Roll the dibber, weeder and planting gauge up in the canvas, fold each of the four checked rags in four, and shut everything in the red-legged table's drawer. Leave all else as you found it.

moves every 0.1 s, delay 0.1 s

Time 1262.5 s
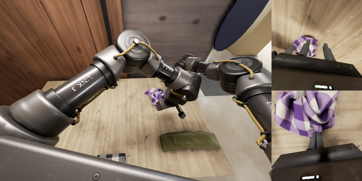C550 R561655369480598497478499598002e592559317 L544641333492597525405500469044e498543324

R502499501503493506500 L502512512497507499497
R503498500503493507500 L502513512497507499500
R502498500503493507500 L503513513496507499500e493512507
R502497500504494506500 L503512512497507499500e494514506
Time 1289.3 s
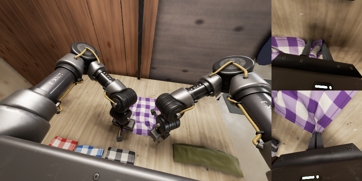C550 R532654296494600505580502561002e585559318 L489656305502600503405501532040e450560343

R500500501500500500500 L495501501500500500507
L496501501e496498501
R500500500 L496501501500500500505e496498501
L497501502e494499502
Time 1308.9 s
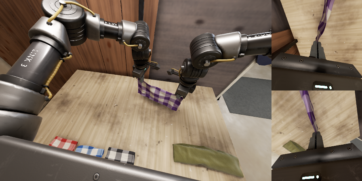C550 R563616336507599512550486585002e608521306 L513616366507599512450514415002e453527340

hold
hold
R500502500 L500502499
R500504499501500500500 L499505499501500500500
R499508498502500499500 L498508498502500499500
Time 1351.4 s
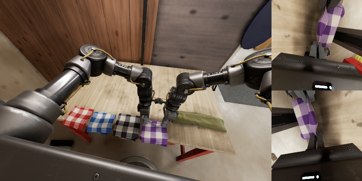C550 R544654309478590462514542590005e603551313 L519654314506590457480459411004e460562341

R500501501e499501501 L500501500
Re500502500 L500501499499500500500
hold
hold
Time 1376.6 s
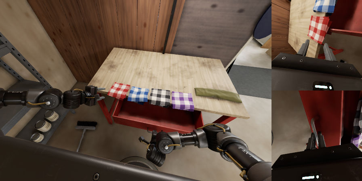C550 R537684309515568571515427567010e595621283 L450636358542562566487577437049e361567298

hold
hold
R500503495
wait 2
R499503493498500500500
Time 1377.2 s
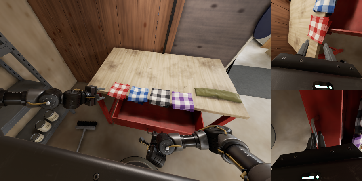C550 R536684307515570570515428568010e596621283 L450636358542562566487577437049e362567298

R499503491497500500500
R498503488495500501500
R498503486494500501500
R497503484494500501500
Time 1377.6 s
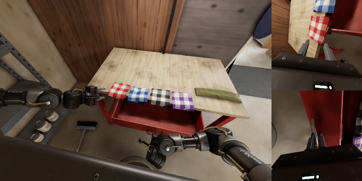C550 R536684305515572568515430570010e597623279 L450636358542562566487577437049e362567298

R497503484494500501500
R497503484494500501500
R498503484494499501500
R498503486495499501500
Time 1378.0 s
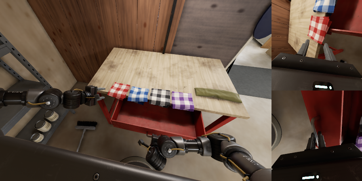C550 R535684301514576564516435574010e598627274 L450636358542562566487577437049e361567298

R499503489496500501500
hold
hold
R500503495
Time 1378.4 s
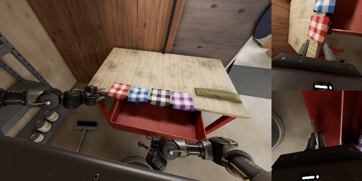C550 R534684299513578562516437576010e599628272 L450636358542562566487577437049e361567298

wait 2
R500503493497500500500
R499503490496500501500
R498503487495500501500
R498503485494500501500
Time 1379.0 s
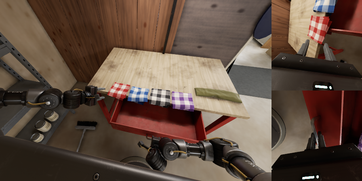C550 R534684297513579560517439577010e600629269 L450636358542562566487577437049e362567298

R497504483493499501500
R497504483493499501500
R498504485494500501500e501509478
R499504489495500501500e500507482
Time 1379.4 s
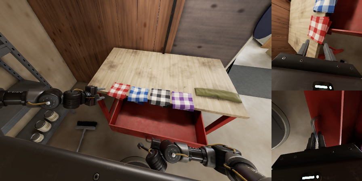C550 R533685293512583555517444581010e600632262 L450636358542562566487577437049e361567298

Re500505489
R500504494
hold
hold
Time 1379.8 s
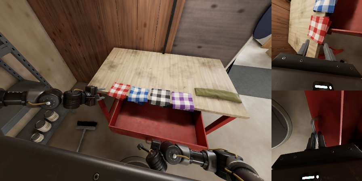C550 R533685291511584553518446582010e600633260 L450636358542562566487577437049e362567298

hold
R500504494
R499504491497500501500
R499504488495500501500
R498504485494499501500
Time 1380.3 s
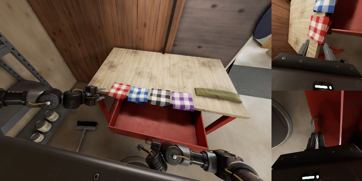C550 R533685290511585551518447583010e600634257 L450636358542562566487577437049e362567298

R498504484494499501500
R498504484494500501500
R498504487495500501500
R499504489496500501500
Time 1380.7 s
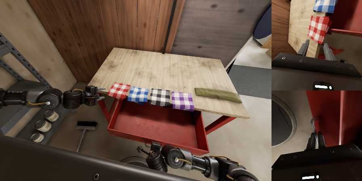C550 R532685286510588547519452586010e600637251 L450636358542562566487577437049e361567298

hold
hold
hold
R500504494497500500500
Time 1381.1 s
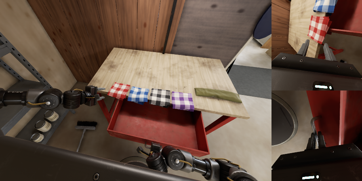C550 R531685285509588546519453586010e600637250 L450636358542562566487577437049e362567298

R499504491
R499505488496500500500
R498505486495499501500
R498505485494499501500
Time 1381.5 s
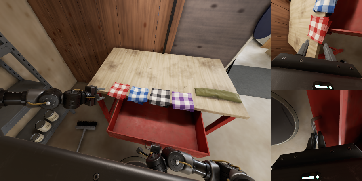C550 R531685282509590543519456588010e599638247 L450636358542562566487577437049e362567298

R498505485495500501500
R499505487496500500500
R499505490496500500500
hold
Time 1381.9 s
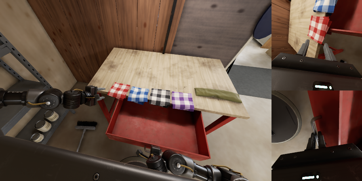C550 R530685279509591540519459589010e599639243 L450636358542562566487577437049e362567298

R500505494
hold
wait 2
R500505494
R500505492497499501500
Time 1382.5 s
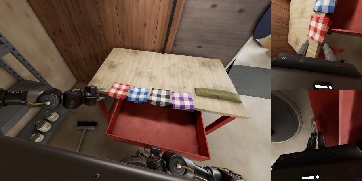C550 R530685279509591540519459589010e599639242 L450636358542562566487577437049e362567298

R499505489496499501500
R499505487496500501500
R498505486496500500500
R498505487496500500500
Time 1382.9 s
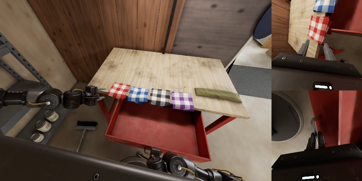C550 R530685276508592538520462590010e598640239 L450636358542562566487577437049e362567298

R499505488496500500500
R499505490
R499505491497499500500
hold
